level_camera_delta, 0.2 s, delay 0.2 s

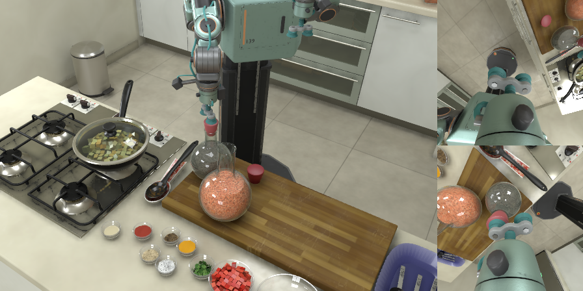R -21 761 1052, 0 100 1, -38 -1 92, 0. L 245 566 1199, 0 100 0, -98 0 -21, 40. Camera 999, 1 64 77, 100 -1 0

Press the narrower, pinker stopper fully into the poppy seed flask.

R501498501500500500540 L500500500
